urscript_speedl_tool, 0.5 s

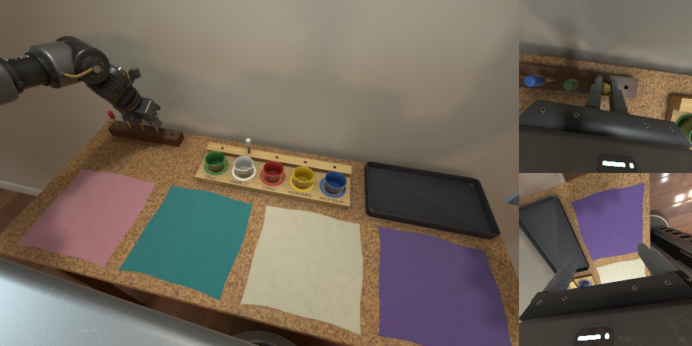R 413 351 171, 1 100 0, -26 0 -96, 110. L -335 522 632, 13 91 40, 95 0 -31, 14. Base. Head 16 51. Camera 1444, 0 78 63, 100 0 0

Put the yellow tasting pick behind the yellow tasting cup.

speedl(in_tool([0.000, 0.000, 0.000, 0.00, 0.00, 0.00]), a=5) # right
rq_move(0) # right
speedl(in_tool([0.017, 0.000, -0.037, 0.00, 0.00, 0.00]), a=5) # left
rq_move(231) # left
set_base([0.000, 0.000, 0.000])
set_head([0.00, 0.00])
